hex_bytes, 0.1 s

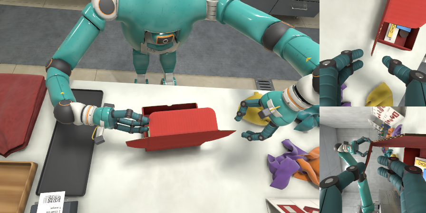R -11 509 189, 99 -1 -13, 1 100 -6, 20, tips 0 -22 146, 12 16 146, -12 16 146. L 289 490 182, -32 94 -9, -37 -4 93, 34, tips 0 26 145, 12 -25 146, -12 -25 147. Base. Camera 742, 6 90 43, 100 -7 0

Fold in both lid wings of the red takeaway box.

8017E574E7EB7F6861AB780081880280080080080080080080580480A800800800BB7800800800800800800800800800800800800
